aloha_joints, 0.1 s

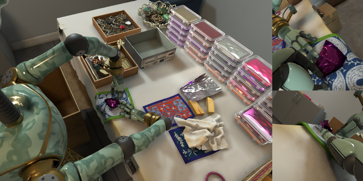R joints 74 -3 59 13 -6 -85 -101, 408 10 711, -26 29 -92, -21 91 34, 26, tips 47 87 62, 22 121 81, 4 130 81. L joints 121 -7 -16 81 54 -65 -112, 393 132 765, -27 10 -96, -17 98 15, 7, tips 13 -25 104, 13 -53 105, 5 -37 63. Torso joints 548. Camera 192 -335 1476, 34 50 -79, 87 -50 6
[2.111, -0.126, -0.275, 1.414, 0.939, -1.141, -1.963, 0.08, 0.013, -0.025, 0.104, 0.013, -0.053, 0.105, 0.005, -0.037, 0.063, 1.287, -0.044, 1.027, 0.227, -0.109, -1.485, -1.771, 0.32, 0.047, 0.087, 0.062, 0.022, 0.121, 0.081, 0.004, 0.130, 0.081, 0.548]

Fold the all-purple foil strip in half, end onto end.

[2.102, -0.126, -0.275, 1.410, 0.940, -1.135, -1.964, 0.11, 0.013, -0.025, 0.104, 0.012, -0.057, 0.106, 0.005, -0.037, 0.063, 1.264, -0.041, 1.221, 0.209, -0.306, -1.498, -1.752, 0.31, 0.046, 0.088, 0.062, 0.022, 0.120, 0.082, 0.004, 0.129, 0.085, 0.549]
